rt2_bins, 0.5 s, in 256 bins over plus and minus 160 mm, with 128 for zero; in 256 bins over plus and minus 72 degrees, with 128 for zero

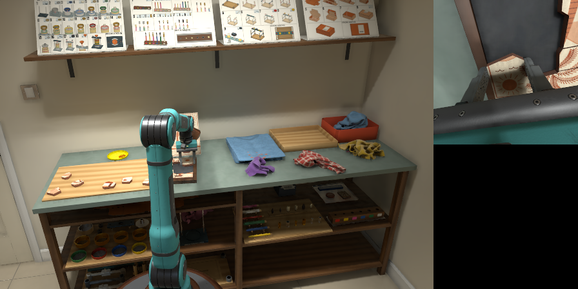R 604 241 34, 0 0 -100, -60 80 0, 60. Base. Camera -784 -725 905, 79 45 -42, 48 -88 -3

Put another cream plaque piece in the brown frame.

0 128 128 128 128 128 128 91 128 128 128
